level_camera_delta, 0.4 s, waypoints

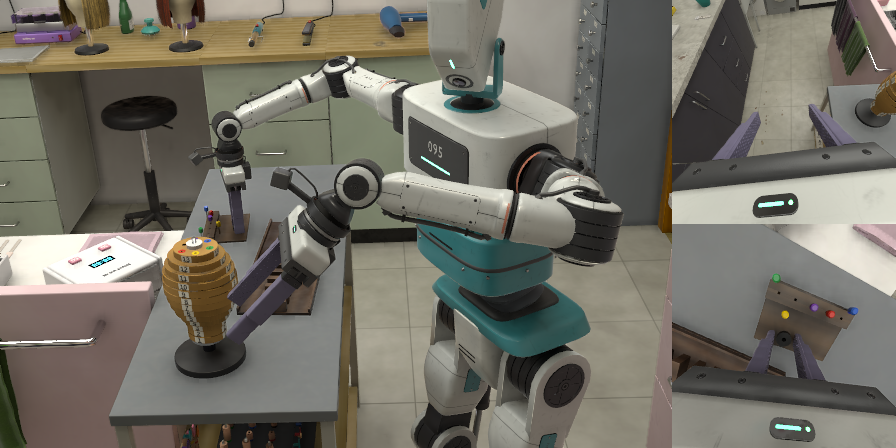R -297 972 1969, 0 100 0, -24 0 97, 36. L -175 669 1069, -70 71 -7, -9 1 100, 91. Base. Camera 994, -2 45 89, 100 6 0

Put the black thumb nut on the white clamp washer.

R499501500500500500479 L500500500500500500500 B500500500
